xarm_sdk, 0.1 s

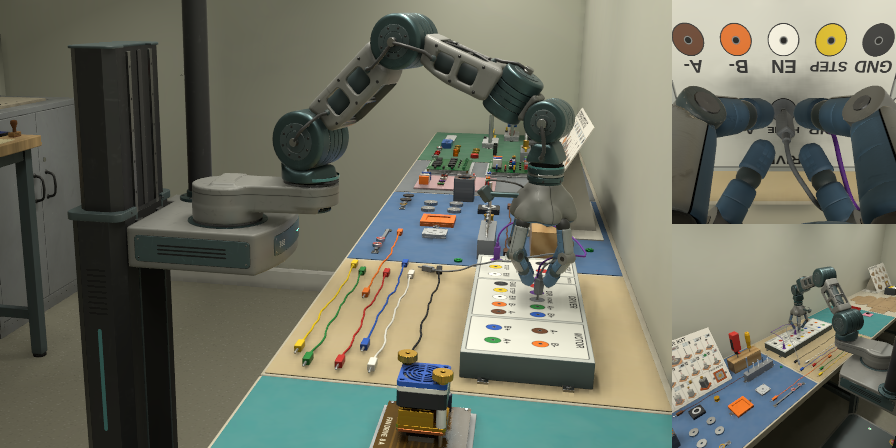R 658 -116 89, 0 0 -100, 70 71 0, 36, tips 0 -24 157, 24 0 157, 0 31 160, -24 0 157. Base. Camera 617 -1551 525, -21 95 -24, 98 22 1
arm.set_servo_cartesian([657.7, -116.3, 88.9, -180.0, -0.3, 135.5])
arm.set_gripper_position(188)
arm.move_thumb(0.0, -23.5, 157.3)
arm.move_index(23.7, 0.0, 157.1)
arm.move_middle(0.0, 31.0, 159.6)
arm.move_ring(-23.5, 0.0, 157.2)
base.move(0.0, 0.0, 0.0)

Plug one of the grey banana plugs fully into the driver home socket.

arm.set_servo_cartesian([657.9, -116.5, 89.1, -180.1, -0.1, 135.5])
arm.set_gripper_position(149)
arm.move_thumb(0.0, -18.5, 157.3)
arm.move_index(19.7, 0.0, 157.1)
arm.move_middle(0.0, 23.0, 158.6)
arm.move_ring(-19.5, 0.0, 157.2)
